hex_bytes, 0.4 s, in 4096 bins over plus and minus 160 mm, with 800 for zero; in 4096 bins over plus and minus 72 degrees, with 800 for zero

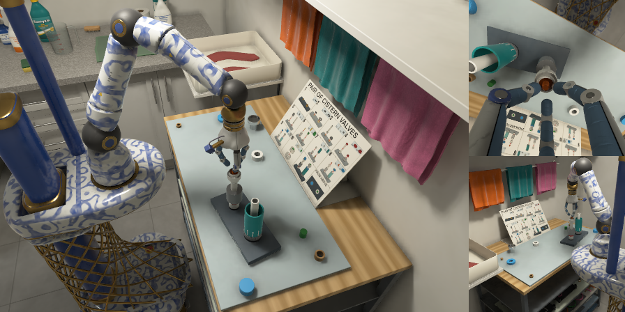R 0 731 721, 0 100 -1, -21 1 98, 22, tips 0 -19 147, 17 10 147, -16 9 147. Base. Camera 1815, 0 70 72, 100 0 0

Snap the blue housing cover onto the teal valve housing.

799B0F69E8028047E08718006F88018E188380071B888800800800800
